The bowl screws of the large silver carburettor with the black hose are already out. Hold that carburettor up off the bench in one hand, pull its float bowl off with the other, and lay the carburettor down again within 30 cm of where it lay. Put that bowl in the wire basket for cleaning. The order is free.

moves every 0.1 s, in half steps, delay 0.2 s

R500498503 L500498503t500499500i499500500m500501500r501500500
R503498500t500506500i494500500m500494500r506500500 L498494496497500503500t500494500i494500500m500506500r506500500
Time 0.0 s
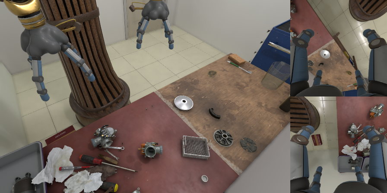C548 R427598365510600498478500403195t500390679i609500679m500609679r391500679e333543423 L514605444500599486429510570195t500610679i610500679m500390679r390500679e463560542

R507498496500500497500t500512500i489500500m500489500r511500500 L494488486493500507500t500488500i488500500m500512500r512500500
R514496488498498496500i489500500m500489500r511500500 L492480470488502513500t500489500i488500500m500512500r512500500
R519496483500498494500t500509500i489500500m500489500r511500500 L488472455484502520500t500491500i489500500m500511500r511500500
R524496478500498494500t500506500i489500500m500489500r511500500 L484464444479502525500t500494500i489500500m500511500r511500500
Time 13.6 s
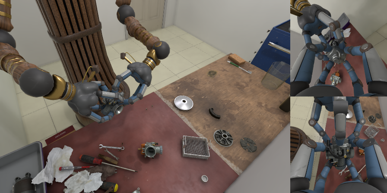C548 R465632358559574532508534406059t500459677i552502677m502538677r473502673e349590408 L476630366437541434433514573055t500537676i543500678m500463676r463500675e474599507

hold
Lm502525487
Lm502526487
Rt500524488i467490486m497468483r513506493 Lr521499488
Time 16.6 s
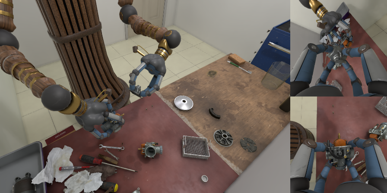C548 R463658352544586524487533406059t500460677i551503677m501538677r473502673e355589405 L495626372447550432429517568042t500530674i539501677m499468674r472500673e478599510

R500532503 L528504491505492491500
R499522501 L528504491504492490500i466495482m504526486
R499512501 L527504492504492490500
R499504501 L528502491505492491500
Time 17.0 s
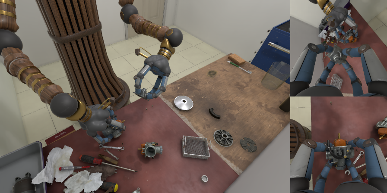C548 R463668351541588523484532407059t500460677i551503677m501538677r473502673e358590406 L501628369454556431426520565042t500530674i539501677m499468674r472500673e479598508

R499500501 L528502491504492493500
R500500503t501518492i475496491m498475488r510504496 L528502491503492491500
Rt500506498i491497498m499491497r503502499 L527504492504492490500
R500496503t500499500i501500500m500501500r499500500 L527502489505492491500
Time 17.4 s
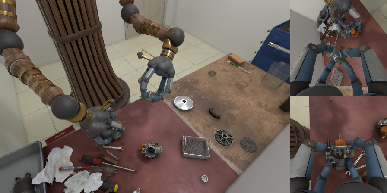C548 R463670351542588523484532407059t500460677i551503677m501538677r473502673e358590406 L507629367461560431424522562042t500530674i539501677m499468674r472500673e481596506

R500494503t500499500i501499500r499500500 L527504489505492491500
R500492503t500498500i501499500m500501500r498500500 L527504489504492490500
R499488504t500498500i502499500m500501500r498500500 L527504492504492490500
R499486504t500494500i505498500m500507500r491500501 L527502492504492490500
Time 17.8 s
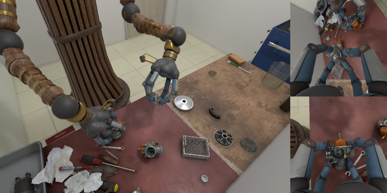C548 R463670351541588523484532407063t500458677i554504678m501541678r471502674e359590406 L514631364470566431422525558042t500530674i539501677m499468674r472500673e482594503

R499484504t500486501i513497500m500517500r474499503 L527502492505492491500i465494482r521500489
R497486503t500478501i520496500m499523500r468499504 L527502489505492491500
R496490504t500483501i515498501m499516501r476499504 L528502488504492490500
R497490506t500493501i505499501 L528504491504492490500
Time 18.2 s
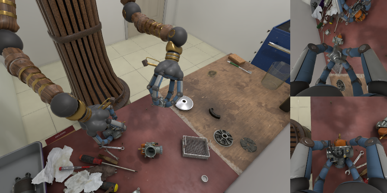C548 R463667351542588522484531406084t500448678i562502678m501551678r456501676e358590406 L520632361479570432421528554042t500530674i539501677m499468674r472500673e483592500

R499488507i497500501 L527504492505492491500
R499486504t500502500i494500500 L528504491505492491500
R499482504i494500500 L527502489504492490500
R500474503i495500500 L525502491504492490500
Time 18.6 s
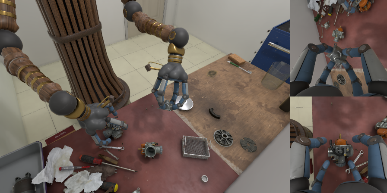C548 R463665352542588522484531406107t500436679i570500679m500563679r438501679e357590407 L527634359487574434420532551042t500530674i539500677m498468674r472500674e485590497

R500460503499500501500i495500500e494490489 L525502491504492490500t500486492i465495481m505527485r521499488
R500448503497502500500e488490489 L528502491504492493500
R499444504491504497500 L528504491504492493500
R499448507486506498500 L528504491504492490500
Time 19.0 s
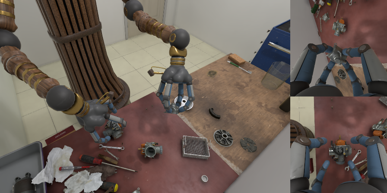C548 R463658352541588521483531406106t500437679i564500679m500563679r438501679e356590406 L533635356496577436419535547042t500530674i539500677m499468674r472500674e486587494

R499456507477510498500 L527502489504492490500
R500462506470514496500 L527502492504492490500
R502466507469516495500e483530556 L527502492504492490500
R500466508469516495500e487530560 L527502489505492491500
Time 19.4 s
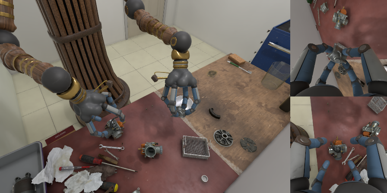C548 R462648352544590506478518404106t500437679i563500679m500563679r438501679e351593411 L540637353505579439419539544042t500530674i539500677m499468674r472500673e488583490

R502466507466516495500e494532564 L527504489505492491500
R502468507466516495500e502532568 L528502491504492490500
R500468506467518497500e507532571 L527504492504492490500
R500466506467518497500e510528570 L527502489505494491500
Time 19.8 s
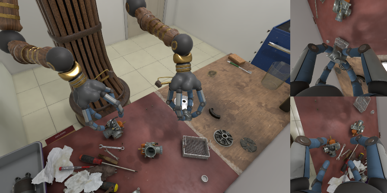C548 R463641352547586479466495406106t500437679i563500679m500563679r438500679e347600426 L546638350513581442419543541042t500530674i539500677m499468674r472500673e490578485

R502468507469516495500e507522562 L525504491504494493500
R500472506472514495500e492510537 L524502492503492491500
R500478506477510498500e483500509 L517502497504494493500
R499484504484506499500e484496496 L510498498
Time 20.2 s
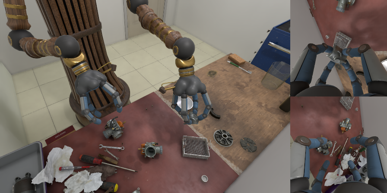C548 R463634351546576454454476415106t500437679i563500679m500563679r438500679e348606441 L552640347521581446420546538042t500530674i539500677m499468674r472500673e492572480

R500492506493504499500e496498496 L506496500500498497500
L502498504t500487493i465494481m506527485
hold
R500498503
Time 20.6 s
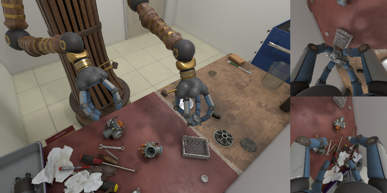C548 R463631351544571445450468420106t500437679i563500679m500563679r438500679e345606442 L555640346525581448421548537042t500530674i539500677m499468674r472500673e493569477

hold
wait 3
Re507508498 Le503498494
hold
R500496503e508516497 L499496504e503508494
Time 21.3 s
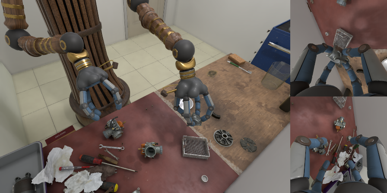C548 R463631351544571445450468419106t500437679i563500679m500563679r438500679e345606442 L555640346525581448421548537042t500530674i539500677m499468674r472500673e493569478

Re510520496 Le503512494
Re510526496 Le503516494
Re511526494 Le503516494
Re511528494 L500496503e503520494
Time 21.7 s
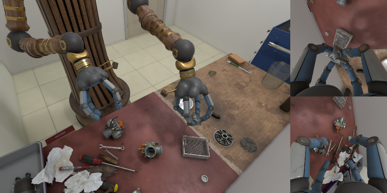C548 R463631351544571445450468419106t500437679i563500679m500563679r438500679e345609442 L555640347525581448421548537042t500530674i539500677m499468674r472500673e492573478

Re513530493 Lt500487494m507528485r521498489e504522496
Re514532491 Le506524494
Re514534488 Le504526493
Re512536487 Lr521498488e504528493
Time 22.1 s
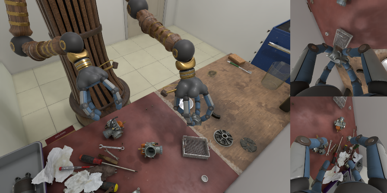C548 R463631351544571445450468419106t500437679i563500679m500563679r438500679e347615441 L555640347525581448421548537042t500530674i539500677m499468674r472500674e492579478

Re511536483 Lt500487493e504528493
Re511534480 L500494503e504528493
R499496504e511534477 Le505528491
Re508534474 Le505528491
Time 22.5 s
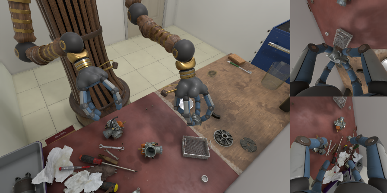C548 R463631351544571445450468419106t500437679i563500679m500563679r438500679e349622438 L555640347525581448421548537043t500530675i539501677m499468674r472500674e492587478

Re506532470 Lm507528484e505528491
Re506530467 Le504526490
Re505528466 Le504526490
Re505526466 Le507526490
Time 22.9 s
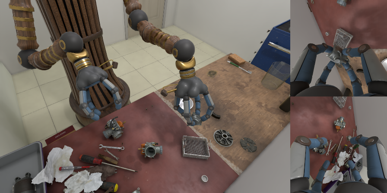C548 R463631351544571445450468419106t500437679i563500679m500563679r438500679e351630434 L555640347525581448421548537043t500530675i539501677m499468674r472499674e493595478

Re505526463 Le507524490
Re503524462 Le505524489
Re503522462 Li465493480e505524489
Re505522463 Le505522489
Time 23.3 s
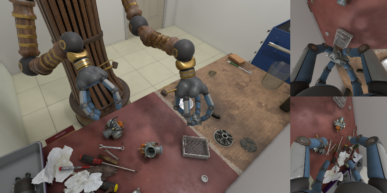C548 R463631351544571445450468419106t500437679i563500679m500563679r438500679e351636427 L555640347525581448421548537043t500530675i539501677m499468674r472499674e493602477

Re505522463 L500498503e505522489
Re506520462 Le507522490
Re506520462 Le507522490
Re508520463 Le507522487
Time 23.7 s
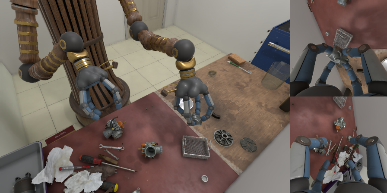C548 R463631351544571445450468419106t500437679i563500679m500563679r438500679e352641419 L555640347525581448421548537043t500530675i539500677m499468674r472499674e494609475

Re506518462 Le507522487
R500500503e506518462 Le507520487
Re508516463 Le507520487
Re509514467 L500498503e505516489
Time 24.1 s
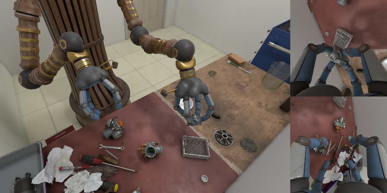C548 R463631352544571445450468419106t500437679i563500679m500563679r438500679e353646412 L555640347525581448421548537043t500530675i539500677m499468674r472499674e495615474

Re508512474 L500498503e505512491
Re507510479 Le505508491
Re505508483 Le504506493
Re505506486 Le504504493
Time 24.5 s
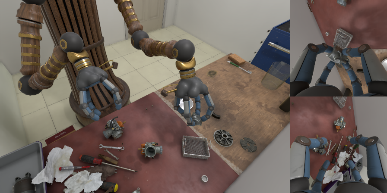C548 R463631351544571445450468419106t500437679i563500679m500563679r438500679e355649405 L555640346525581448421548537043t500530675i539500677m499468674r472499674e496620472

L500498503
Re503504491 Le503502494
R500500503
hold
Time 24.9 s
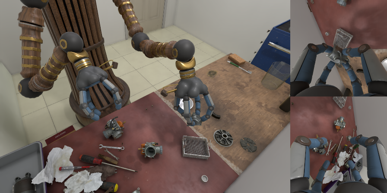C548 R463631351544571445450468419106t500437679i563500679m500563679r438500679e356650402 L555640347525581448421548537042t500530675i539500677m499468674r472499674e496622471

hold
Li464492480
hold
hold
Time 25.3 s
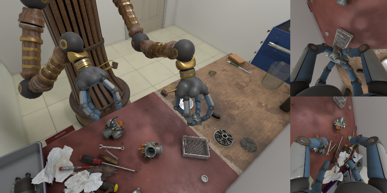C548 R463631351544571445450468419106t500437679i563500679m500563679r438500679e356651401 L555640346525581448421548537042t500530675i539500677m499468674r472499674e496623471

L503502494
L508506486
L515510473
L519514463499500501500
L522514457
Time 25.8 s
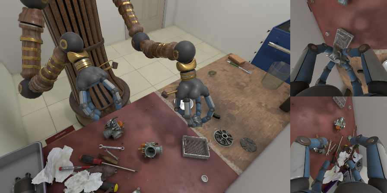C548 R463631351544571445450468419106t500437679i563500679m500563679r438500679e356651401 L555641345525581448421548537043t500530675i539500677m499468674r472499674e497621470

L520514461m507529484
L515510470t500488494
L509504481
L504500493
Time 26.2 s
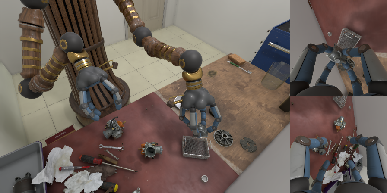C548 R463631351544571445450468419106t500437679i563500679m500563679r438500679e356651401 L560644336524582448420548537042t500530675i539500677m499468674r472499674e499610465

hold
L500496503
hold
L499498504
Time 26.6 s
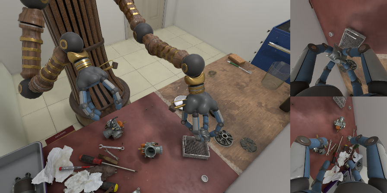C548 R463631351544571445450468419106t500437679i563500679m500563679r438500679e356651401 L562646332525582448420548537043t500530675i539500677m499468674r472499674e500605463

L499508504
L500518506
L499532507
L499542507499498501500
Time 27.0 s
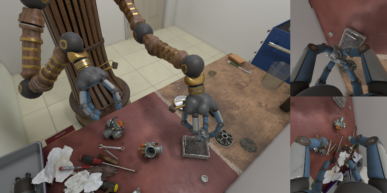C548 R463631351544571445450468419106t500437679i563500679m500563679r438500679e356651401 L562647332525581447420548537043t500530675i539500677m499468674r472499674e500605463

L499546504
L499542504
L499536504
L499530504
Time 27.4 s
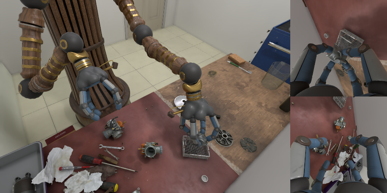C548 R463631351544571445450468419106t500437679i563500679m500563679r438500679e356651401 L562657332525581447420548536043t500530675i539500677m499468674r472499674e499608464

L499524504
L497518506
L497512506
L499506504
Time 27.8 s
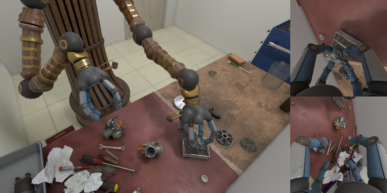C548 R463631351544571445450468419106t500437679i563500679m500563679r438500679e356651401 L562664332525581447420548536043t500530675i539500677m499468674r472499674e499609464

L500502506
hold
hold
hold
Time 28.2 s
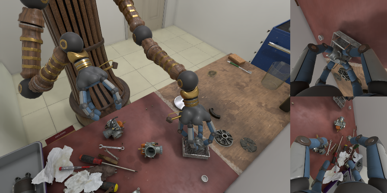C548 R463631351544571445450468419106t500437679i563500679m500563679r438500679e356651401 L561665333525581447420548536043t500530675i539500677m499468675r472499673e499609464

L500500503t500494497i481496492m504515493r511499495
L499498504t500501500i499500500m500501500r501500500
L499496504i501500500m500499500r499500500
Lt500501500i501500500m500499500r498500500
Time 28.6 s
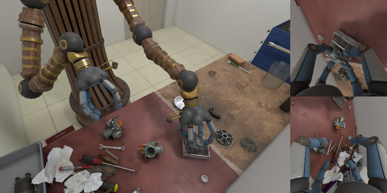C548 R463631351544571445450468419106t500437679i563500679m500563679r438500679e356651401 L562665332525581447420548536043t500530675i540501677m499467675r472499673e499609464

L499492504t500502500i501499499m500499500r498500500
L500488506500500500500t500502500m500499500r497500500
L499482504
L499474504t500505502i501500501m500496502r493501503
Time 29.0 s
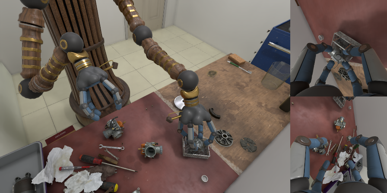C548 R463631351544571445450468419106t500437679i563500679m500563679r438500679e356651401 L561665332525581447420548536047t500532675i542501678m500466675r470499674e499609464

L499458504t500507503m500494502r491501504
L500444506t500508503m500493503r491501504
L497434511t500506502i501500501r493500503
L493428519t500505501i502500500m500495501r494500501
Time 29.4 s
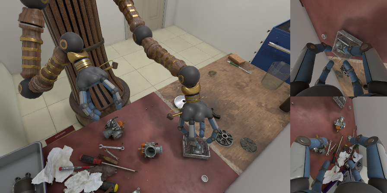C548 R463631351544571445450468419106t500437679i563500679m500563679r438500679e356651401 L561658333525581448420548536058t500539677i543500678m500461677r463500677e499609464

L489424526t500509501i508500501m500491501r490500501
L488428527t500512500i511500500m500488500r488500500
L491444524r490500500
L493460519t500505500
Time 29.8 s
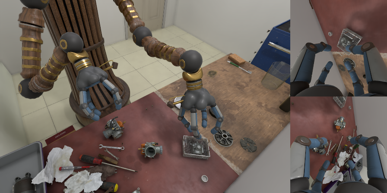C548 R463631351544571445450468419106t500437679i563500679m500563679r438500679e356651401 L560642336525581447420548536074t500547679i547500679m499454679r454500679e499611465

L495478511
hold
hold
hold
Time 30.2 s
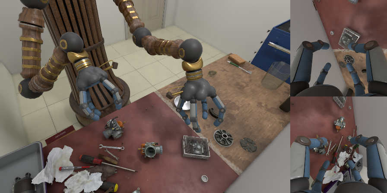C548 R463631351544571445450468419106t500437679i563500679m500563679r438500679e356651401 L558635339525581447420548536089t500554679i554500679m499446678r446500679e498612466

hold
hold
hold
hold
